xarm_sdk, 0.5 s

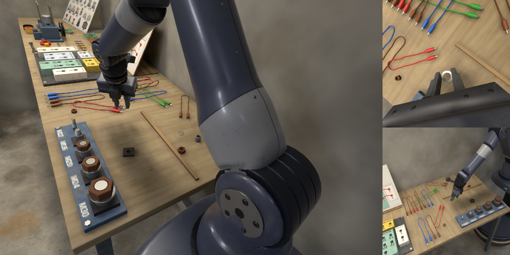R 615 -49 83, 26 -23 -94, -67 -74 0, 27. Base. Camera 14 225 483, 55 -59 -59, -65 -75 15
arm.set_servo_cartesian([614.6, -48.7, 82.6, -179.8, -20.2, -42.1])
arm.set_gripper_position(205)
base.move(0.0, 0.0, 0.0)

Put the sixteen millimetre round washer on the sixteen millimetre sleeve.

arm.set_servo_cartesian([583.1, 75.0, 95.4, -179.7, -20.0, -21.8])
arm.set_gripper_position(0)
